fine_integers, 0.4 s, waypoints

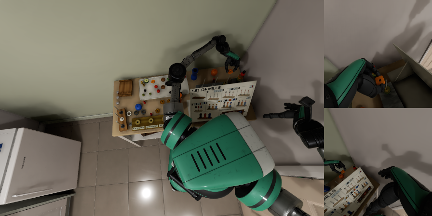R 328 -108 439, 16 52 -84, 87 -47 -13, 96, tips 15 -12 123, 21 106 124, 4 106 125, -13 107 122, -28 104 102. L 590 156 215, -36 -29 -89, -62 78 0, 13, tips 16 -27 124, 15 -66 125, 6 -44 68, -10 -41 61, -22 -40 55. Base. Camera -104 110 1070, 24 28 -93, 59 -80 -9
32814,-10843,43868,-23342,-13285,-5839,9600,1499,-1205,12306,2111,10565,12424,395,10633,12532,-1254,10668,12163,-2816,10436,10223,58975,15619,21452,8854,-25318,2169,1324,1614,-2658,12413,1525,-6613,12451,638,-4352,6788,-963,-4107,6061,-2163,-4047,5523,0,0,0

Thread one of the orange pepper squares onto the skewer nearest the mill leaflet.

32803,-10828,43872,-23343,-13286,-5839,9600,1492,-1200,12307,2112,10562,12425,393,10631,12533,-1256,10666,12164,-2816,10434,10224,57513,14339,21403,8747,-25340,2135,929,1647,-2915,12372,1540,-6380,12395,631,-4354,6845,-969,-4113,6037,-2135,-4049,5545,0,0,3
